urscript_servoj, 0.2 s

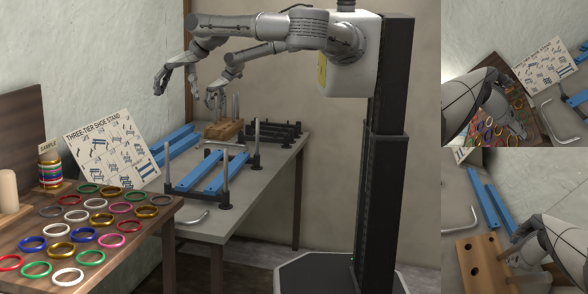R joints 21 77 -36 67 113 -42 -46, 555 -693 145, 0 0 -100, 94 34 0, 32, tips 15 26 134, 25 74 135, 7 75 135, -11 43 71. L joints 72 90 -67 109 -97 50 -151, 595 319 434, 7 -2 -100, -97 25 -7, 104, tips 9 10 133, 25 -112 135, 6 -113 135, -11 -113 131. Torso joints 742. Base. Camera 355 2009 809, 6 -95 -31, -100 -7 0
servoj([0.3602, 1.3406, -0.6203, 1.1610, 1.9713, -0.7305, -0.8107]) # right
rq_move(176) # right
set_thumb([0.015, 0.026, 0.134]) # right
set_index([0.025, 0.074, 0.135]) # right
set_middle([0.007, 0.075, 0.135]) # right
set_ring([-0.011, 0.043, 0.071]) # right
servoj([1.2619, 1.5709, -1.1654, 1.9098, -1.6976, 0.8720, -2.6401]) # left
rq_move(0) # left
set_thumb([0.009, 0.010, 0.133]) # left
set_index([0.025, -0.112, 0.135]) # left
set_middle([0.006, -0.113, 0.135]) # left
set_ring([-0.011, -0.113, 0.131]) # left
set_torso([0.742])
set_base([0.000, 0.000, 0.0000])

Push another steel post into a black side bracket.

servoj([0.3567, 1.2908, -0.6103, 1.1082, 1.9631, -0.7217, -0.8494]) # right
